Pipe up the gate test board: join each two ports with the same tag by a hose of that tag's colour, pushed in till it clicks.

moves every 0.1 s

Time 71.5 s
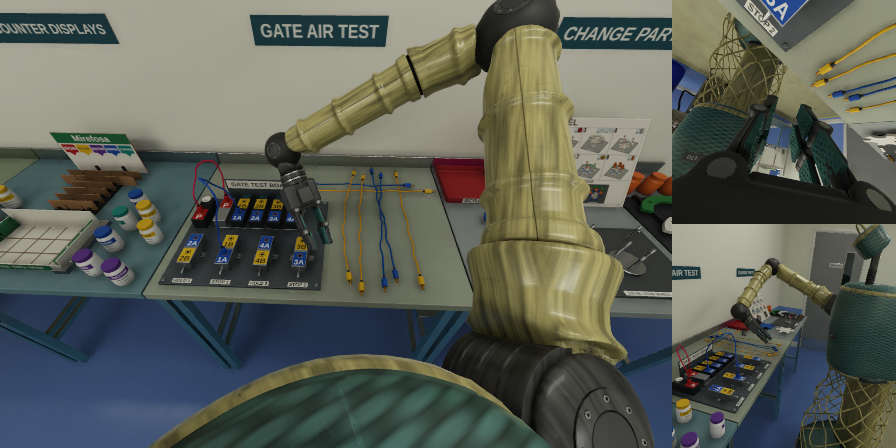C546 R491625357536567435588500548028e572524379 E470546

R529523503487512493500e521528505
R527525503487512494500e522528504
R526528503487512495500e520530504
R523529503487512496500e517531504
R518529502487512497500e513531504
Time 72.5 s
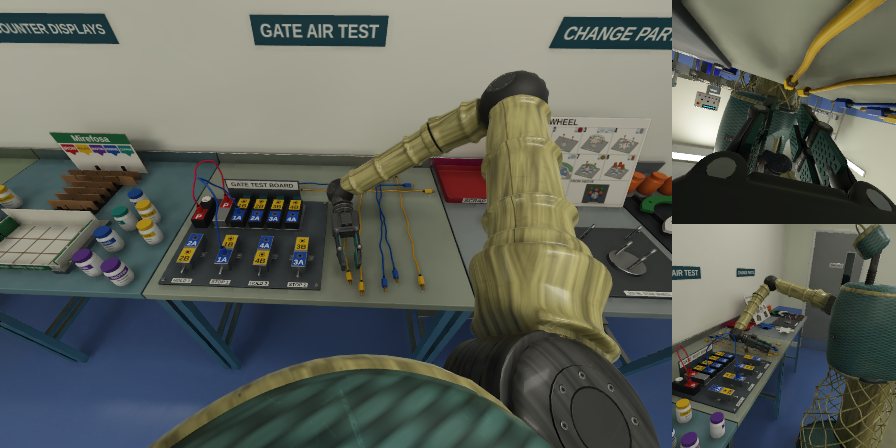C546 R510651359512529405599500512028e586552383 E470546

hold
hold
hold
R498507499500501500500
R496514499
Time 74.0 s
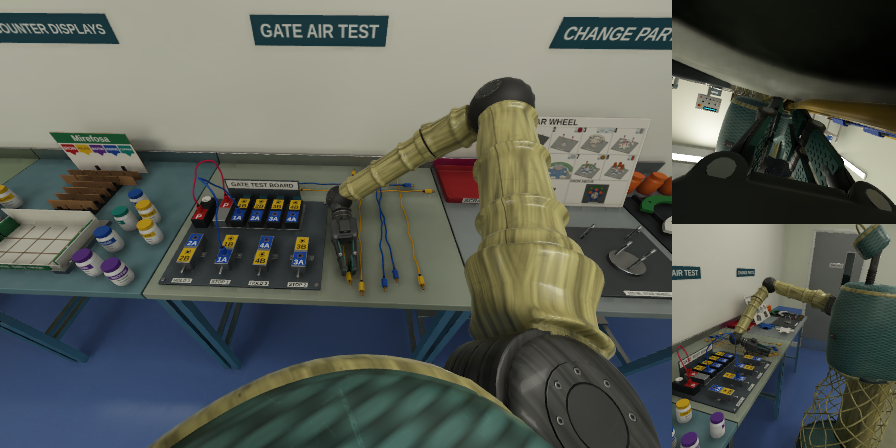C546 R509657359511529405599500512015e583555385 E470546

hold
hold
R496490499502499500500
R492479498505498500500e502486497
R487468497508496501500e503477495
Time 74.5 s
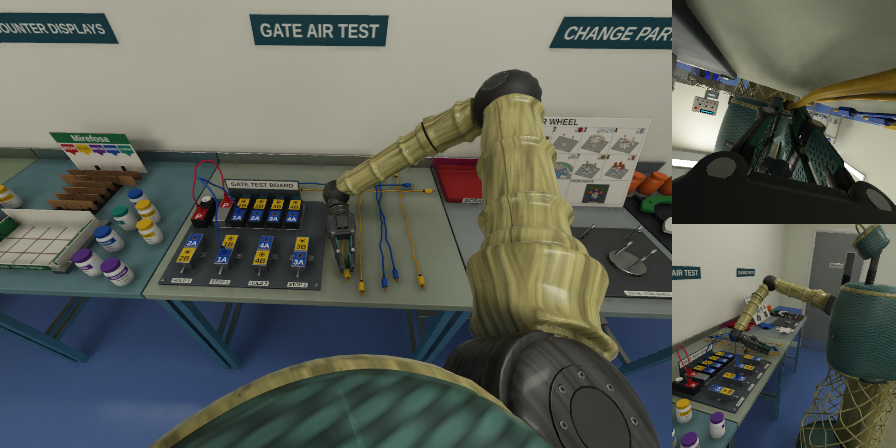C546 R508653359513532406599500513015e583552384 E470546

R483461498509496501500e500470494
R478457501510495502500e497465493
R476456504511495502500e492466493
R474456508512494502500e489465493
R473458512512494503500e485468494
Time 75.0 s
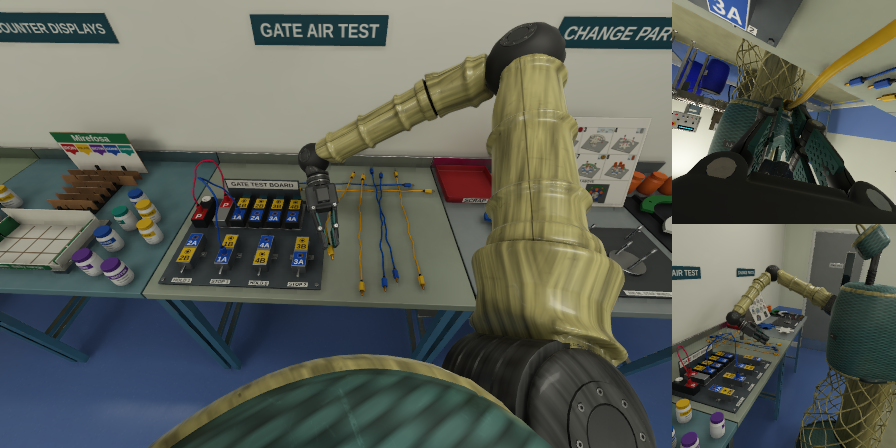C546 R495628361520554418597500524015e581533380 E470546

R470461517512494503500e481470495
R468465522512494503500e478472495
R467469526513494504500e475474495
R467474528513494505500e475478496
R466478532514493505500e473482497
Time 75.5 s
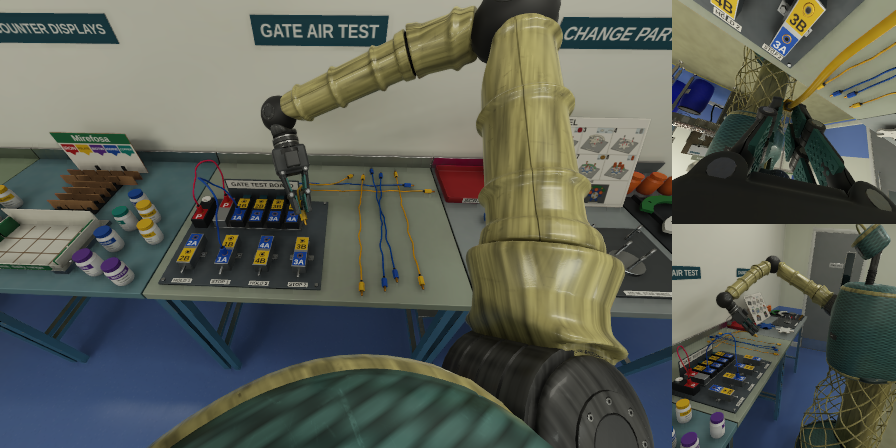C546 R477611375524573436594500535015e568519378 E470546

R466484535514493505500e472486498
R466490538514493506500e471490499
R466494540514493507500e473492499
R467500540515493507500e474496500
R467506541515493508500e475499501
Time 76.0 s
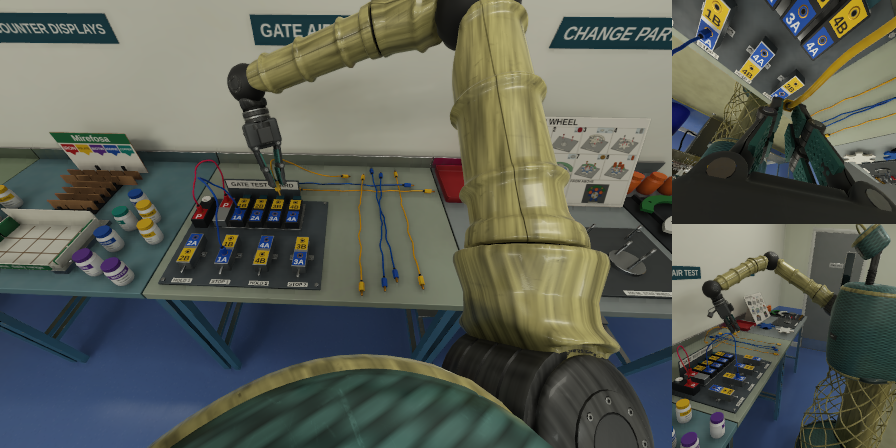C546 R458607397521589461588500547015e552513377 E470546

R468513540515493509500e478504503
R469518537515493509500e483506503
R472524533515492510500e485508504
R474529529515492510500e490509504
R476532523515493511500e494511505
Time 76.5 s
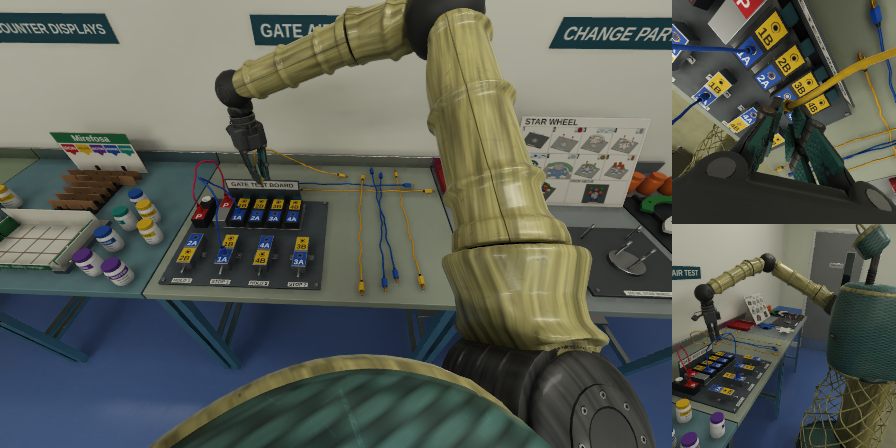C546 R442618415509599488580500560015e542517379 E470546

R478535518514493511500e497511505
R480536513514492511500e498511505
R479534510513492512500e499510504
R479530506512493512500e499510504
R478524504512493511500e498508503
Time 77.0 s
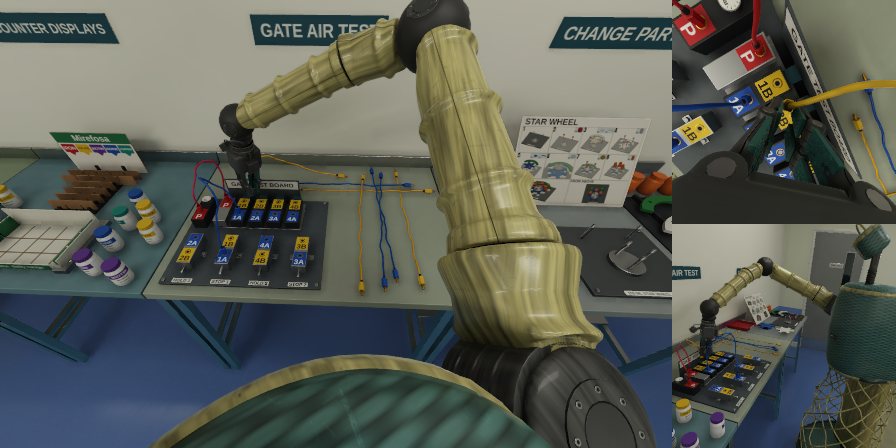C546 R431634421490599510572500569015e539523382 E470546

R481516502510494510500
R486509500506496507500
R493504499503498504500
hold
R500501500
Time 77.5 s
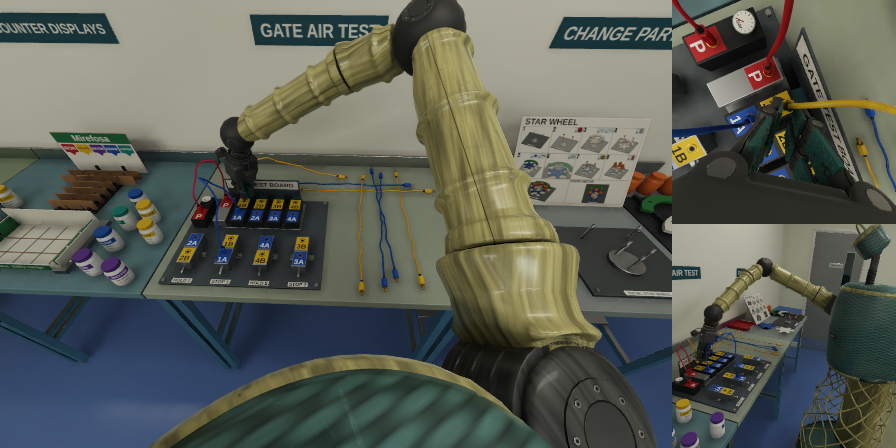C546 R425639422479596519567500574015e538524382 E470546

hold
hold
hold
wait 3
R500505498501500501500
R499509497
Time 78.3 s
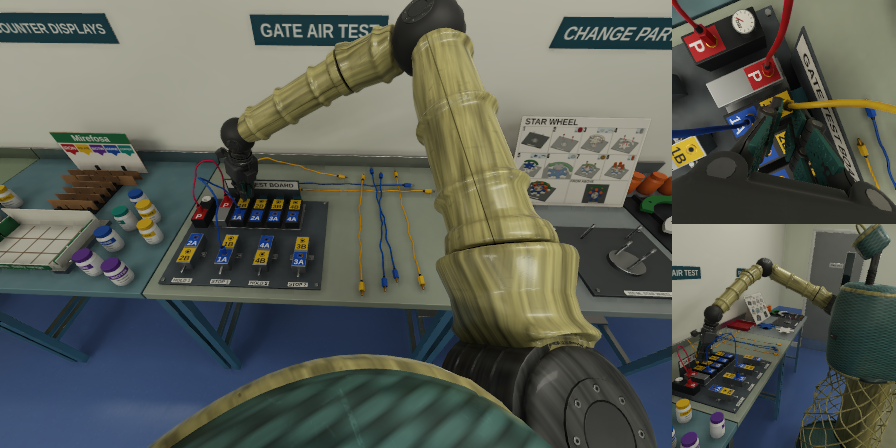C546 R425640422478596519567500574015e538524382 E470546

R499508498501500501500
R499506499
R500506499
R500507500
R500507500
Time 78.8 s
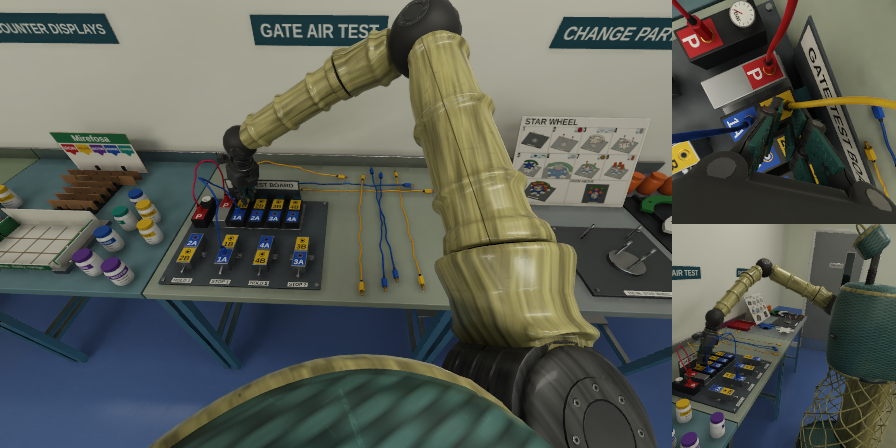C546 R424643421477595520567500574015e536525383 E470546

R500509500
hold
R500505500
hold
hold
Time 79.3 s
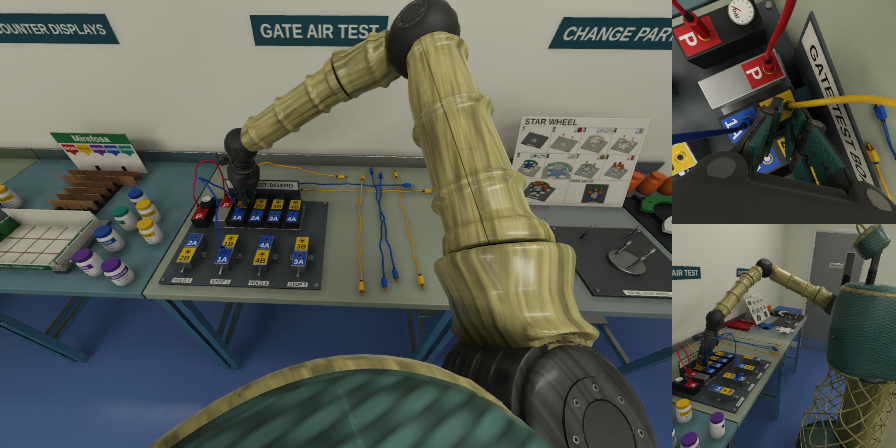C546 R424645421477595521567501574015e536526383 E470546

R500510500
R500514500e497509503
R501518500e496511504
R501519500e495510503
R501519499e494510503
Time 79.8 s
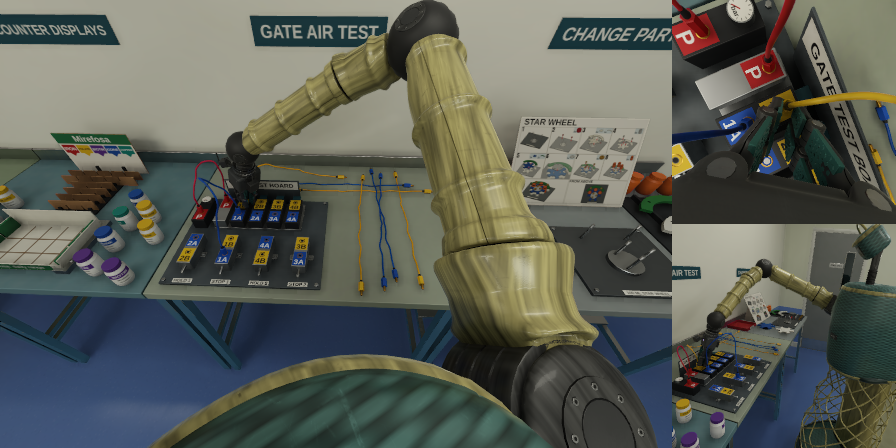C546 R424646422475594522567500574015e536527383 E470546

Re495510503
hold
R501519500
hold
R501517500
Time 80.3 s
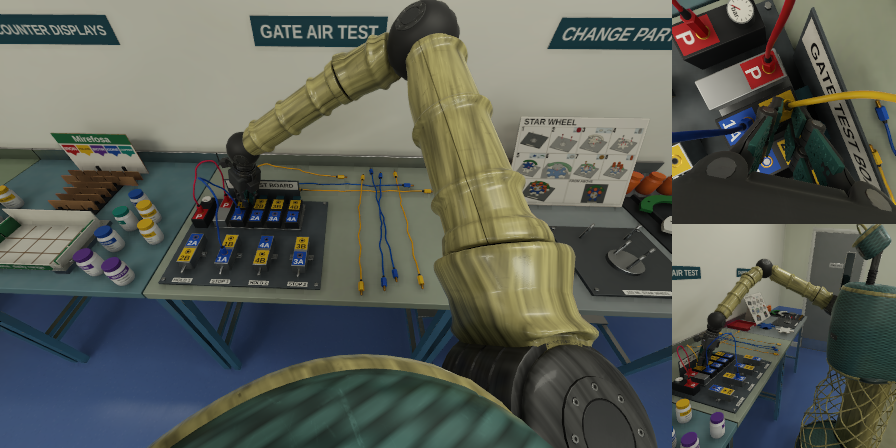C546 R424646422475594523567500574015e536526384 E470546

R501510500
R501503500
R501499499
R501498499
R500497499
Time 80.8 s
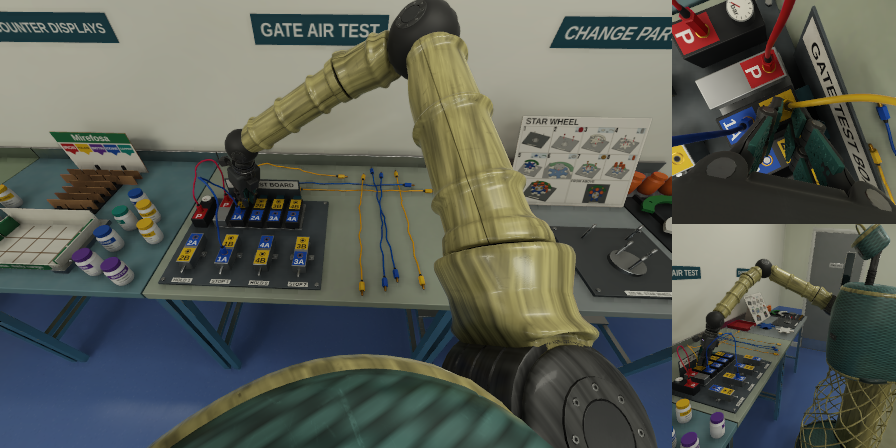C546 R425646421477595520567501574015e536526382 E470546

R500497499500500499500
hold
hold
R501499499500500500513
Re503504502
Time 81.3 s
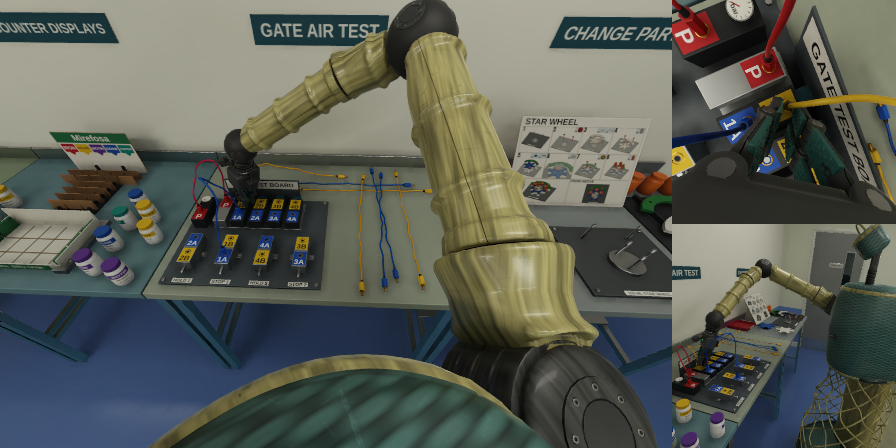C546 R425646421477595520567500574015e536526382 E470546

hold
hold
R500497500
R500492500
R500484500498498497500
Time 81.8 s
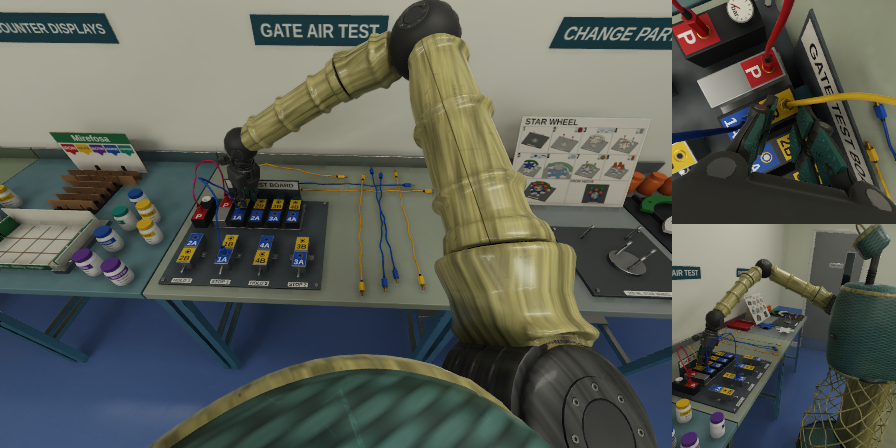C546 R425645421477595520567500574028e537526383 E470546

R501476502496496495500
R504466505493495492500
R510459509491494489500e503497499
R517458513491492488500e502499500
R524463518491491487500e499498499
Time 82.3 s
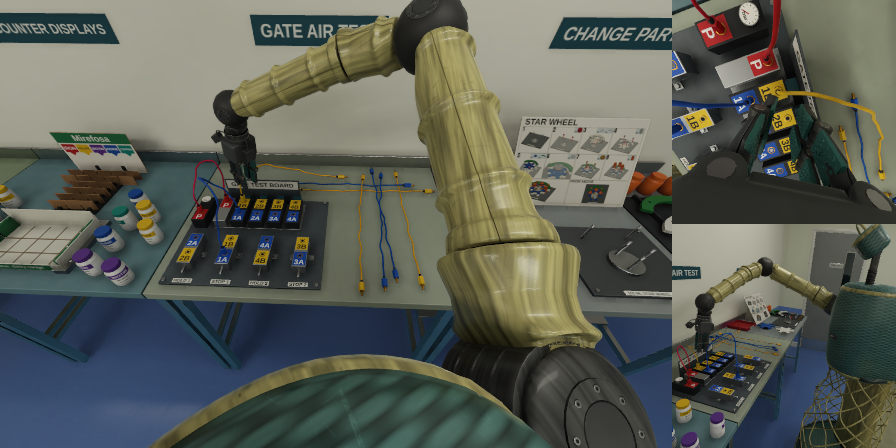C546 R429625425492599506559500581028e539523382 E470546

R530470522491491486500e495498499
R534476524491492485500e493501500
R538484526491492484500e491505501
R541491528492491484500e489508502
R542497529493491484500e488510503
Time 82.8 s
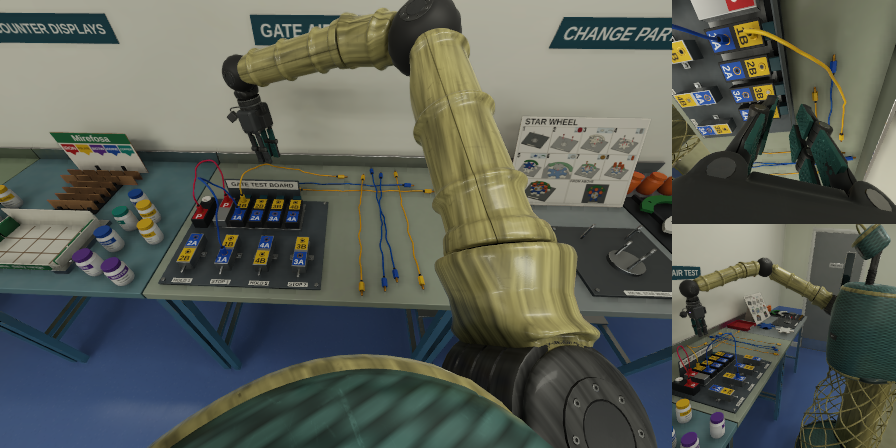C546 R446614437516598491546500589028e536525382 E470546

R543501529494492484500e486510503
R543506529494492484500e485513503
R544510529494491483500e484518504
R543514528495491483500e483518504
R542518528496491483500e483520504
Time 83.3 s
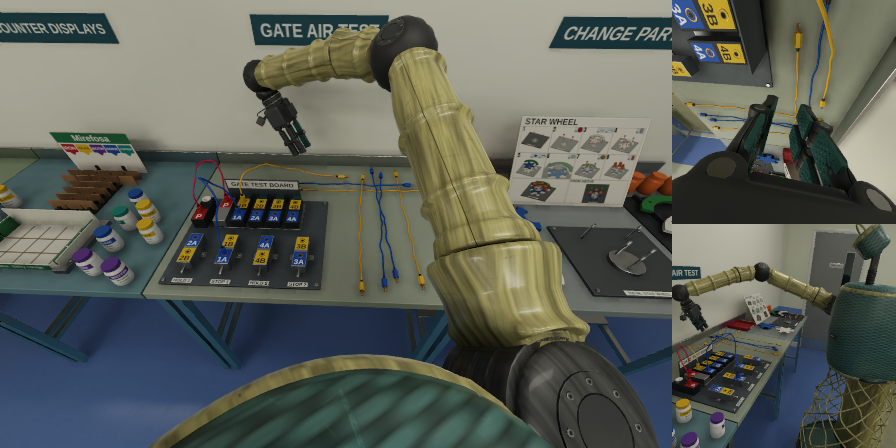C546 R470616453545588484531501595028e528533384 E470546

R541521527497491482500e483524504
R539525525497491482500e482527504
R537528524498491482500e483529504
R534530522499491482500
R530534519499490482500
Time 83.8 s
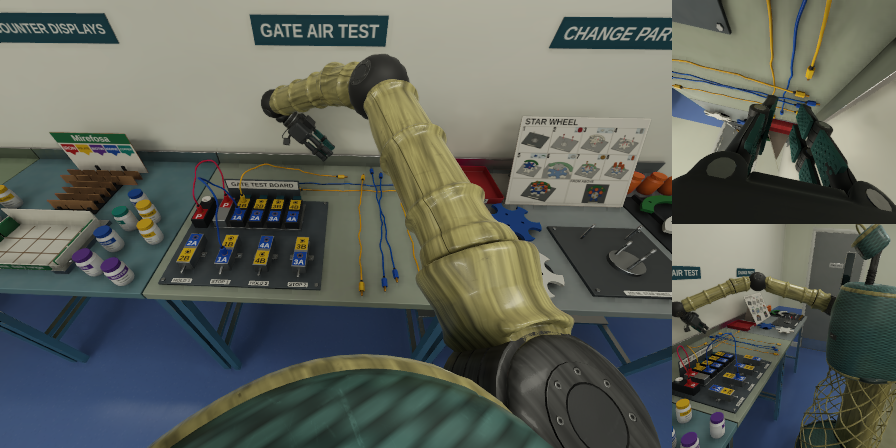C546 R493631468575566489514500599028e519548386 E470546

R526536517499490483500
R519536512500491484500
R514534508500492485500
R507527505500494489500
R502519502501496493500e492520498
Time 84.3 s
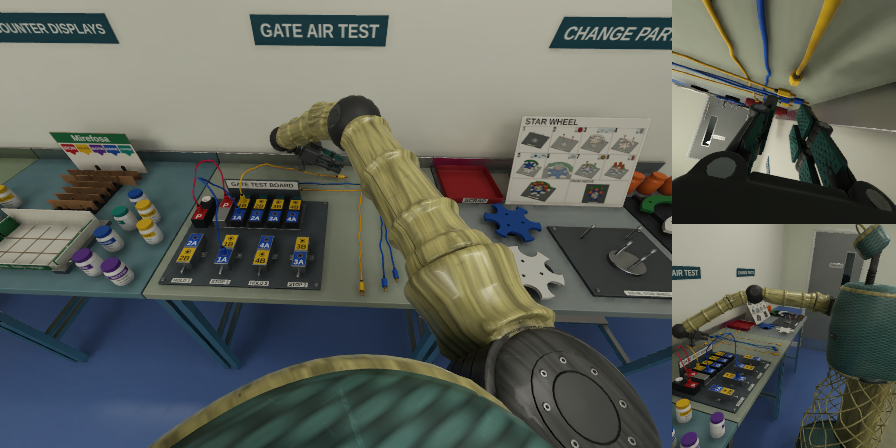C546 R502647474589545499501501600028e509565386 E470546

R500509500501497496500e498511500
Re500504501
hold
hold
hold
hold
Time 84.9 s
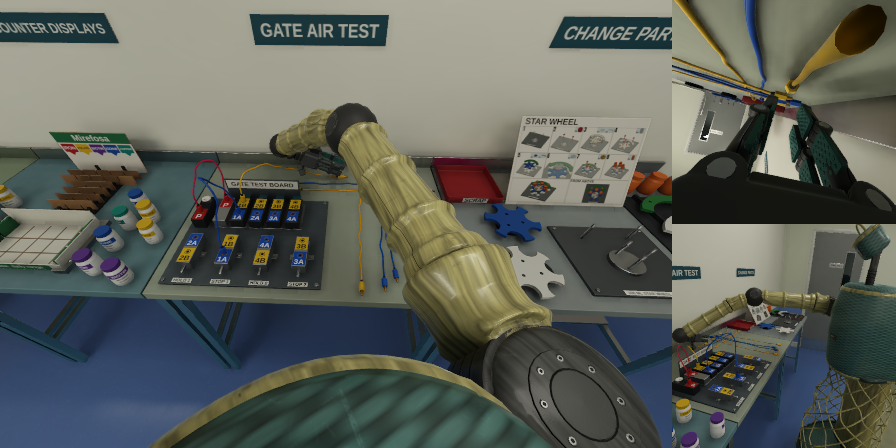C546 R502651474592540502498500600028e508568386 E470546

R500500500
hold
R500501499
R501505499500498501500
R501510498500496503500
R501511498
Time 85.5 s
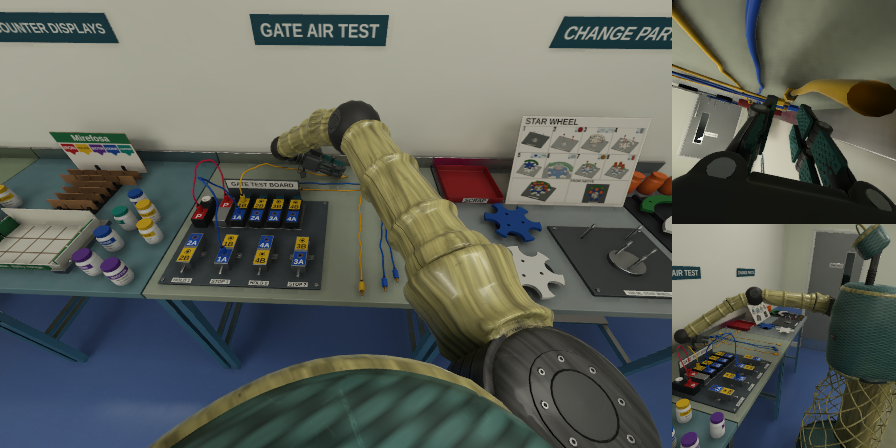C546 R503653474591542505495500600028e510567386 E470546

R500509499
R499506500500499500500
R499503500
hold
R500500499500500500472
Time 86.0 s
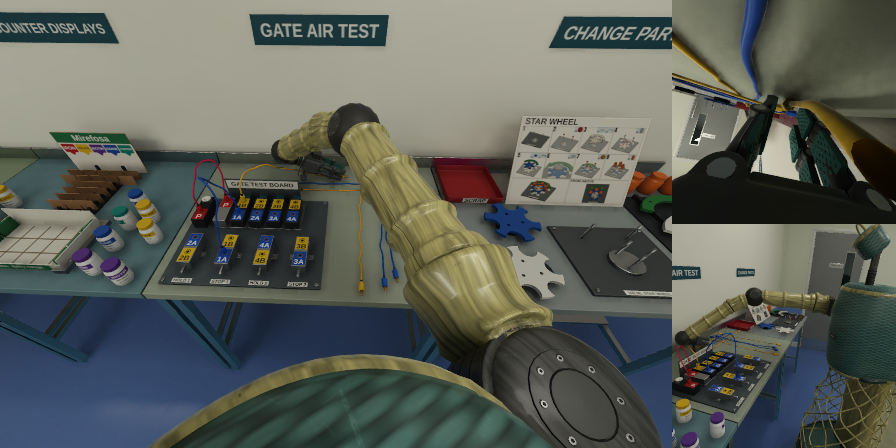C546 R503656474590543506493500600028e510568386 E470546

hold
hold
hold
hold
hold
R499498500
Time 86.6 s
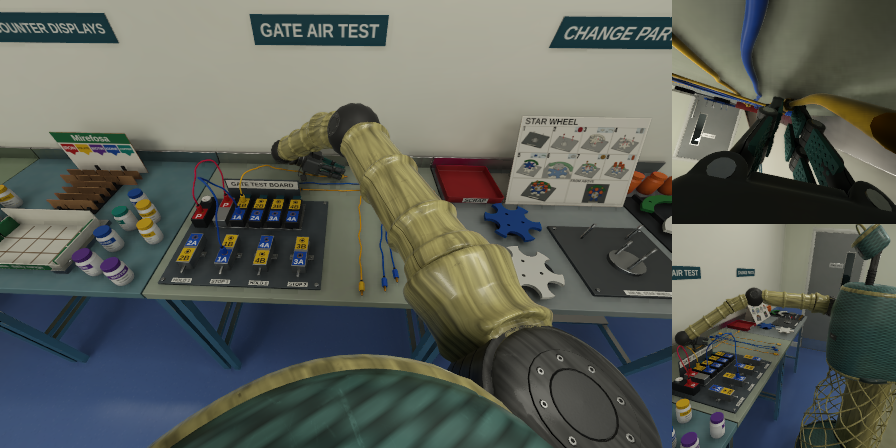C546 R503657474590543506493500600014e510568386 E470546

R499489498500500503500
R498478496500501507500
R494467491500501512500
R489461484499501515500e532450501
R482460477499501516500e534449498
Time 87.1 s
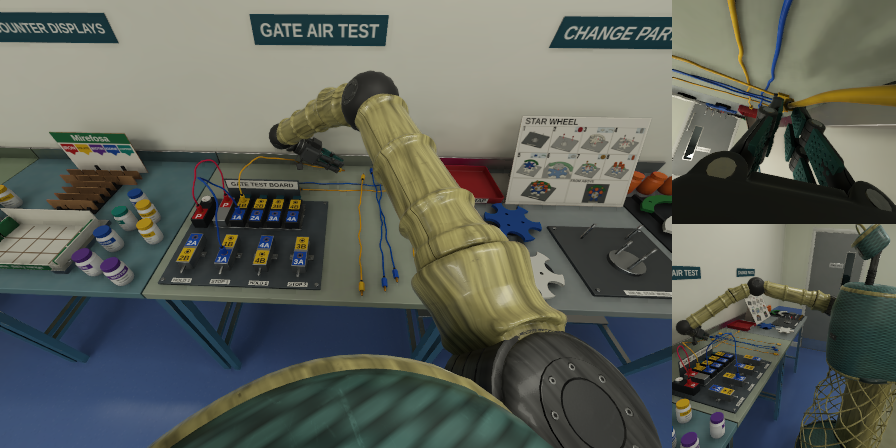C546 R500644470582556506494499600014e519550387 E470546

R477463471499502516500e532455496
R473467467498502516500
R470471464498502516500
R468475463499502516500e525471493
R467479462499502516500e525477494
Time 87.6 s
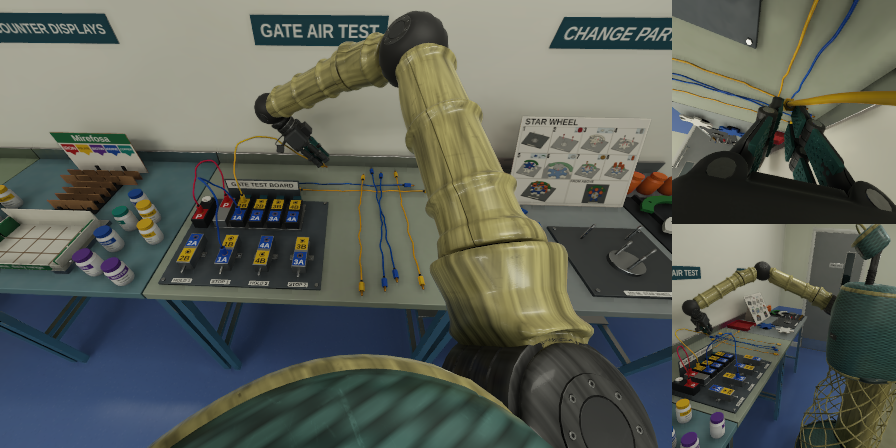C546 R487628454564576504496499600014e535529383 E470546

R467482461499502515500e523481494
R466485460499501515500e520485495
R465488459499501515500e519487495
R465489459499501515500e516490496
R465492459499501515500e515493497
